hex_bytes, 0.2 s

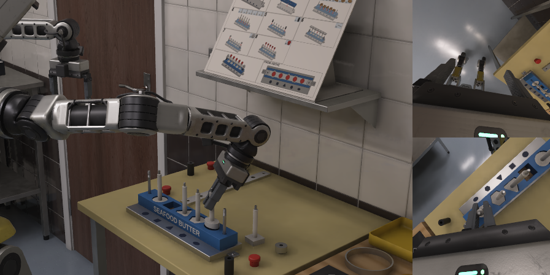R 10 647 1410, -51 86 -9, -17 0 99, 11. L -405 509 1856, 0 100 0, 91 0 -42, 110. Base. Camera 757, 0 32 95, 100 0 0

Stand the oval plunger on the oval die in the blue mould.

7E080083C8067FF7F2FFF800800800800800800000800800800
